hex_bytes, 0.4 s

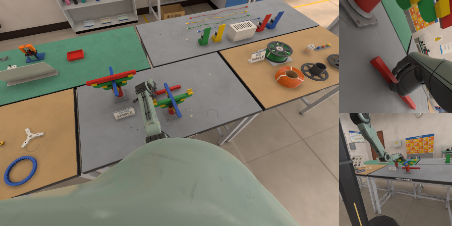R -111 846 659, 40 90 16, -36 -1 93, 13, tips 20 37 148, 31 69 150, 8 69 149, -13 49 77. Base. Head 10 60. Camera 870, 0 86 50, 100 0 0

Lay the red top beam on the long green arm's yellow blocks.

7D37FF752800800800FF88088257ED7F07D47E87FC7D47F08008017CF800800800800800
